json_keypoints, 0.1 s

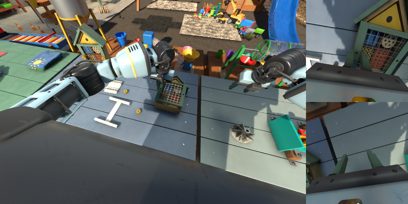R 635 -312 138, 35 -3 -94, -6 -100 1, 59. L 579 79 90, 1 0 -100, -7 -100 0, 19. Base. Head 15 56. Camera 186 18 530, 54 15 -83, 26 -97 0
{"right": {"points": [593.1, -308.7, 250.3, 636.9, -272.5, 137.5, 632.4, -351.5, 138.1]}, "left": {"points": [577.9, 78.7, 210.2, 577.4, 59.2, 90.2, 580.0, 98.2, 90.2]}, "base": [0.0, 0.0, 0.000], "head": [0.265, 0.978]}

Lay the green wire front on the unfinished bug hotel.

{"right": {"points": [593.1, -308.6, 250.4, 636.9, -272.4, 137.5, 632.3, -351.4, 138.2]}, "left": {"points": [578.3, 79.5, 208.4, 578.4, 69.3, 88.4, 579.7, 89.3, 88.4]}, "base": [-0.1, 0.2, 0.000], "head": [0.265, 0.977]}
